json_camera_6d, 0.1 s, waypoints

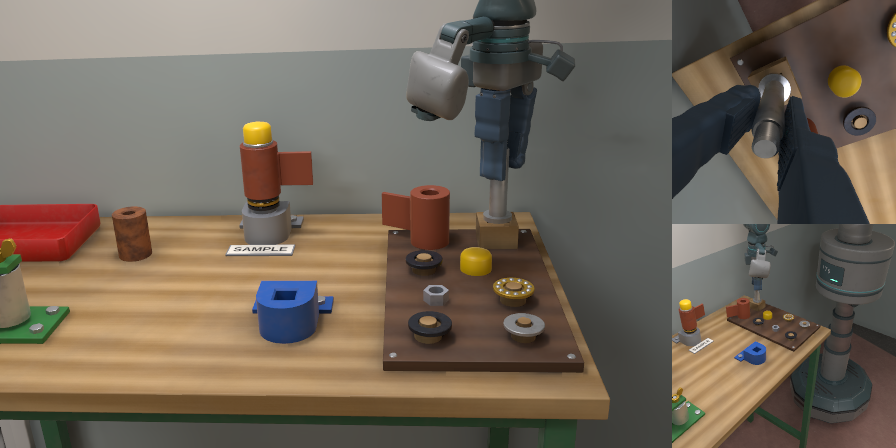R 196 -69 907, 4 92 39, -71 30 -64, 21. Camera 399, -5 -92 -39
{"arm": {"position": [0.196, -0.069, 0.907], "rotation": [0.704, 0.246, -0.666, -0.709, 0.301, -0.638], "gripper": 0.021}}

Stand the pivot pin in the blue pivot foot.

{"arm": {"position": [0.194, -0.106, 0.891], "rotation": [0.704, 0.242, -0.668, -0.709, 0.301, -0.638], "gripper": 0.000}}
